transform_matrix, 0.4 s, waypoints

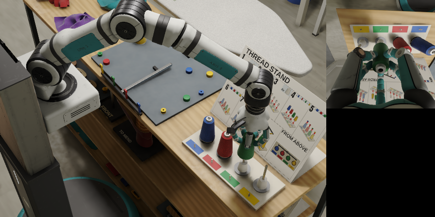R 470 -508 1025, 0 1 -100, 79 62 0, 35, tips 0 -25 146, 24 -8 146, 15 20 146, -15 21 147, -23 -7 146. Base. Camera -344 -1133 2259, 41 54 -74, 80 -60 0
matrix: -0.618 0.786 -0.002 0.470 0.786 0.618 0.005 -0.508 0.005 0.002 -1.000 1.025; gripper: 0.035; thumb: 0.000 -0.025 0.146; index: 0.024 -0.008 0.146; middle: 0.015 0.020 0.146; ring: -0.015 0.021 0.147; little: -0.023 -0.007 0.146
base: 0.000 0.000 0.000

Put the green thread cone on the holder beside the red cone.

matrix: -0.618 0.786 0.000 0.471 0.786 0.618 0.001 -0.508 0.001 0.001 -1.000 0.954; gripper: 0.020; thumb: 0.000 -0.011 0.140; index: 0.008 0.000 0.137; middle: 0.004 0.005 0.137; ring: -0.003 0.006 0.138; little: -0.006 -0.004 0.136
